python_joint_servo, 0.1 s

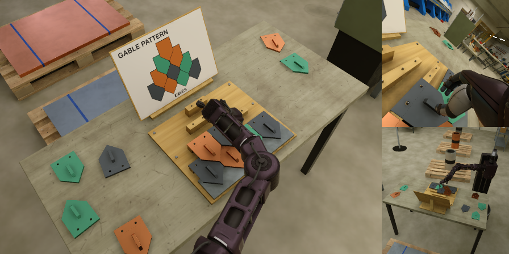R joints 56 93 -67 70 57 -77 92, 299 -699 103, 2 -1 -100, -28 -96 0, 25, tips 12 20 105, 20 58 105, 5 58 105, -8 34 55, -18 33 49. Torso joints 626. Base. Camera -1 -64 1055, 35 -47 -81, -81 -58 -2
arm.servo_j([0.978, 1.627, -1.163, 1.229, 1.000, -1.353, 1.598])
arm.gripper.move(0.025)
arm.move_thumb(0.012, 0.020, 0.105)
arm.move_index(0.020, 0.058, 0.105)
arm.move_middle(0.005, 0.058, 0.105)
arm.move_ring(-0.008, 0.034, 0.055)
arm.move_little(-0.018, 0.033, 0.049)
torso.move(0.626)
base.move(0.000, 0.000, 0.000)

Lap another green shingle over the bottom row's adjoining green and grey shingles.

arm.servo_j([0.978, 1.625, -1.163, 1.226, 1.000, -1.353, 1.596])
arm.move_thumb(0.012, 0.020, 0.104)
arm.move_middle(0.005, 0.059, 0.105)
arm.move_ring(-0.008, 0.033, 0.055)
base.move(0.000, -0.001, 0.000)
